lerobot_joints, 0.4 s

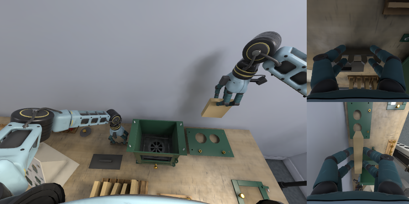R joints 86 61 -72 108 -88 104 47, 452 -268 433, 0 0 -100, -100 0 0, 14, tips 19 -14 131, 19 16 130, -19 15 130, -19 -14 130. L joints 65 40 -113 78 -94 57 -49, 400 248 52, -21 0 -98, 0 -100 0, 54, tips 18 35 131, 19 -35 131, -19 -35 131, -19 35 131. Torso joints 852. Base. Camera 131 4 788, 64 4 -77, 6 -100 0
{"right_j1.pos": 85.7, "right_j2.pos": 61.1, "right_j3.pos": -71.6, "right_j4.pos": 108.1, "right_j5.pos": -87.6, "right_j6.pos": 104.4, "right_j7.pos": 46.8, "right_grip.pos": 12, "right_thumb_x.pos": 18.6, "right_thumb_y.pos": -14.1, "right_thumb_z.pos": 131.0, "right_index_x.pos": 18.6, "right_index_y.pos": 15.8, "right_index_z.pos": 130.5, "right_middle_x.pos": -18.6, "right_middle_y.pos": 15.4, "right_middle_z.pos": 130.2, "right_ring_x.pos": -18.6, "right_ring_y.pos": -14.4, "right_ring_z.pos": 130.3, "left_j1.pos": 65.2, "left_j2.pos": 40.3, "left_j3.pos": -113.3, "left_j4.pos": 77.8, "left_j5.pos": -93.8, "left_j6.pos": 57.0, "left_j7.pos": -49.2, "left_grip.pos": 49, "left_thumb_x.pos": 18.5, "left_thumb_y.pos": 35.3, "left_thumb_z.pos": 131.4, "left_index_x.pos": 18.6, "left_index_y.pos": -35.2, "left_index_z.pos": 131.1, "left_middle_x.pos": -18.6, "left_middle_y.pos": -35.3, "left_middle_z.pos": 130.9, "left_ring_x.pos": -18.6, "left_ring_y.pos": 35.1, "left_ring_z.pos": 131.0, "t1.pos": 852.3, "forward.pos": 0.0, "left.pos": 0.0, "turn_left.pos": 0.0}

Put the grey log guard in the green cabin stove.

{"right_j1.pos": 85.7, "right_j2.pos": 61.1, "right_j3.pos": -71.6, "right_j4.pos": 108.1, "right_j5.pos": -87.6, "right_j6.pos": 104.4, "right_j7.pos": 46.8, "right_grip.pos": 0, "right_thumb_x.pos": 18.6, "right_thumb_y.pos": 1.8, "right_thumb_z.pos": 124.1, "right_index_x.pos": 18.6, "right_index_y.pos": -11.1, "right_index_z.pos": 116.5, "right_middle_x.pos": -18.6, "right_middle_y.pos": -10.5, "right_middle_z.pos": 116.2, "right_ring_x.pos": -18.6, "right_ring_y.pos": 11.6, "right_ring_z.pos": 116.3, "left_j1.pos": 65.0, "left_j2.pos": 40.3, "left_j3.pos": -113.4, "left_j4.pos": 77.6, "left_j5.pos": -94.1, "left_j6.pos": 56.6, "left_j7.pos": -49.3, "left_grip.pos": 49, "left_thumb_x.pos": 18.4, "left_thumb_y.pos": 35.5, "left_thumb_z.pos": 131.4, "left_index_x.pos": 18.6, "left_index_y.pos": -36.0, "left_index_z.pos": 131.0, "left_middle_x.pos": -18.6, "left_middle_y.pos": -23.3, "left_middle_z.pos": 131.9, "left_ring_x.pos": -18.6, "left_ring_y.pos": 23.1, "left_ring_z.pos": 132.0, "t1.pos": 852.3, "forward.pos": 0.0, "left.pos": 0.0, "turn_left.pos": 0.0}
